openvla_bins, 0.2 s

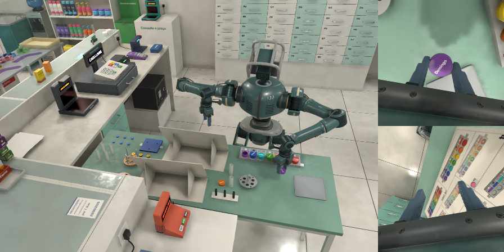R 118 -31 1880, 7 80 60, 31 55 -77, 64. L 540 254 1700, 6 80 60, 83 -37 42, 43. Base. Camera 1335, -6 -80 -60

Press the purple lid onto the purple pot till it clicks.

128 128 128 128 128 128 149 128 128 128 128 128 128 69 130 101 132
